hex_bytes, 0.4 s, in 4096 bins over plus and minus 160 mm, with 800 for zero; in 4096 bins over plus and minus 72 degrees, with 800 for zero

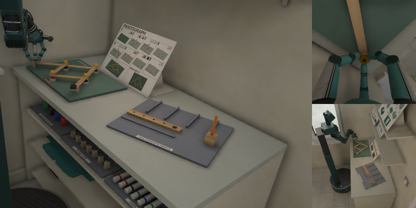R -580 553 1557, 0 100 0, -62 0 -79, 27, tips 0 -21 152, 19 11 152, -20 11 152. Base. Camera 1393, 5 43 90, 99 -12 0

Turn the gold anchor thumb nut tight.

8018037F87F9808416D6A80081D8018008008008257F0801800800800
